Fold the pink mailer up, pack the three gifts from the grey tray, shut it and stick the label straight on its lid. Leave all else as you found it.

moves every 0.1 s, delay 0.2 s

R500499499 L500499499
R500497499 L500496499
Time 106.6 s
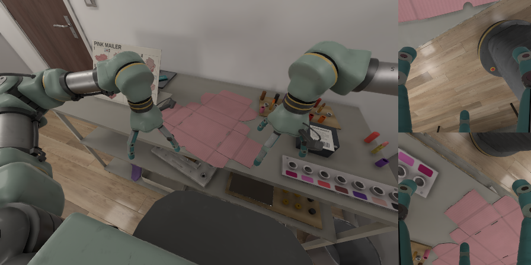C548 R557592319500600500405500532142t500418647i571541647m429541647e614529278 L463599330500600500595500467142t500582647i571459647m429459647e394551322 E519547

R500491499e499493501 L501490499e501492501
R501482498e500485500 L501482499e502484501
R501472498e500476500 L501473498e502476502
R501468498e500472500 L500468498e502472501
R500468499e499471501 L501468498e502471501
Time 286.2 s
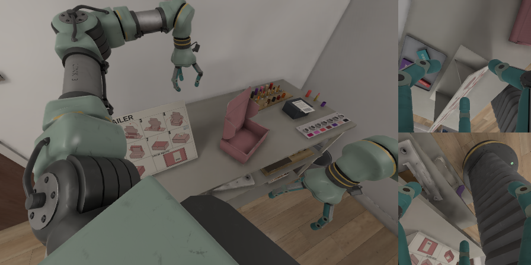C548 R576624290476597497443483420135t500425646i566538647m434537647e623536236 L484585400500600505599501486077t500547647i540476646m460477646e431529350 E542547

L442519512499528503500e478523494
L450518508499524502500
L462514505500519502500
L478507502500511501500
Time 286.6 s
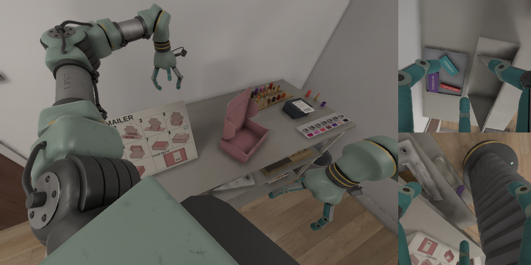C548 R576624290476597497443483420135t500425646i566538647m434537647e623536236 L464591408500600506588503452077t500547647i540476646m460477646e422536347 E542547

L490502500
hold
hold
hold
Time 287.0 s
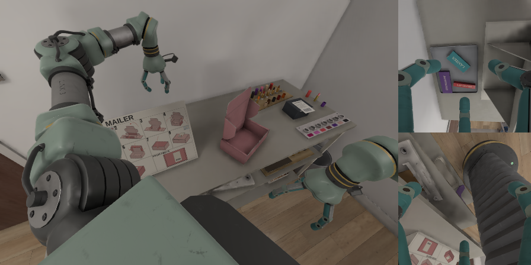C548 R576624290476597497443483420135t500425646i566538647m434537647e623536236 L455595409500600505579504438077t500547647i540476646m460477646e418539345 E542547

hold
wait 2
L500497497
hold
hold
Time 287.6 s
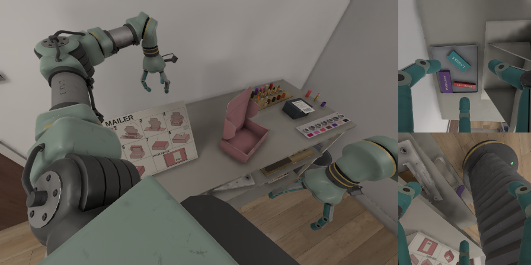C548 R576624290476597497443483420135t500425646i566538647m434537647e623536236 L454595409499600505579504438077t500547647i540476646m460477646e417539346 E542547

hold
B501501499
B507505495
B515513489
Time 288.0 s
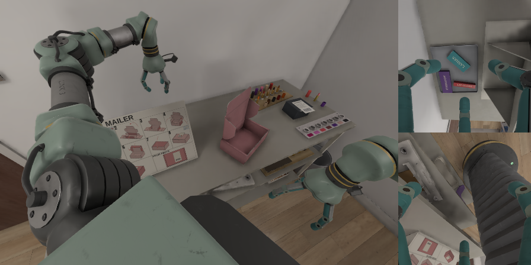C548 R576624290476597497443483420135t500425646i566538647m434537647e623536236 L454595409499600505579504438077t500547647i540476646m460477646e417539345 E542547

B521517485
B518515487
hold
hold
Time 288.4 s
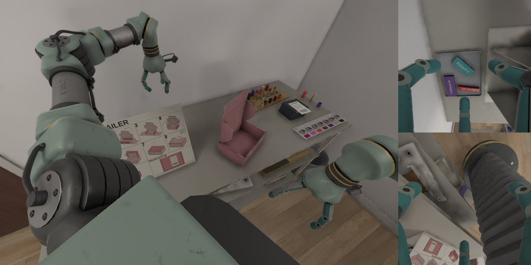C548 R576624291476597497442484420135t500425646i566538647m434537647e623536237 L454595410499600505579504438077t500547647i540476646m460477646e417539345 E542547

hold
hold
L500497497
hold
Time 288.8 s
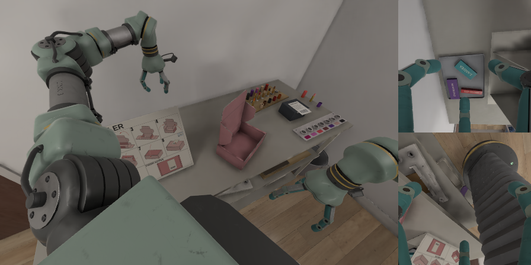C548 R576623288476597498443484420135t500425646i566538647m434537647e623535235 L454594408500600506579504438077t500547647i540476646m460477646e416540345 E542547

hold
hold
hold
hold
